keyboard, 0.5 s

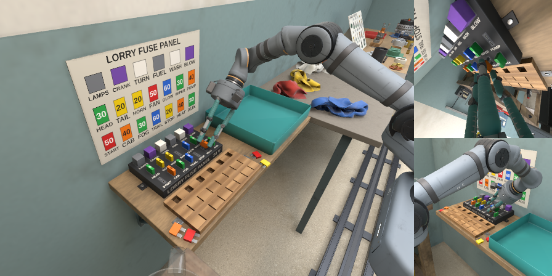R 6 466 598, -45 72 -53, 46 69 56, 34. Base. Camera 542, 2 61 79, 100 -3 0

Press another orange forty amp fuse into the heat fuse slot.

> f6 x8
